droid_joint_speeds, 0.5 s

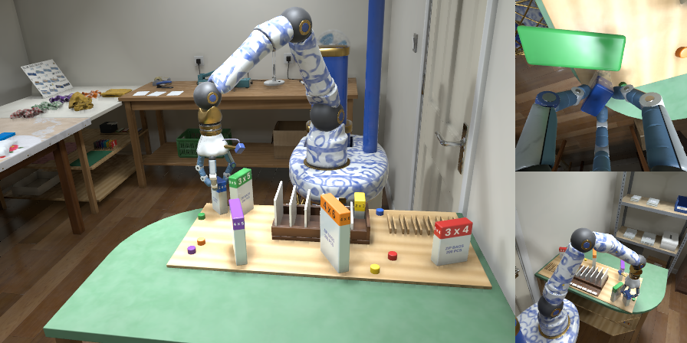R joints 28 23 -19 104 9 55 -2, 386 -301 103, 0 0 -100, 67 -74 0, 31, tips 0 -26 147, 19 13 145, -18 12 145. Torso joints 514. Base. Camera 1473 51 596, -91 -19 -38, -18 98 -5

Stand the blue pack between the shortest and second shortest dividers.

[-0.01, -0.05, -0.01, -0.05, -0.02, 0.10, 0.02, 0.89, 0.000, 0.000, 0.000, -0.004, 0.001, -0.001, 0.004, 0.002, -0.002, 0.000, 0.000, 0.000, 0.000]
